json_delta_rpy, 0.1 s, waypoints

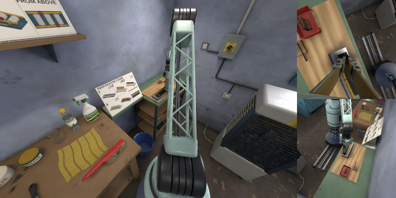R 532 -739 916, 0 0 -100, -87 50 1, 8. Base. Camera 36 147 1600, 50 -57 -65, -75 -66 0

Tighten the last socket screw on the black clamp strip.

{"arm": {"position": {"x": 0.0, "y": 0.4, "z": 0.3}, "rotation": {"roll": -0.1, "pitch": -0.1, "yaw": -28.9}, "grip": 0.00}, "base": {"forward": 0.0, "left": -0.5, "turn_left": 0.0}}
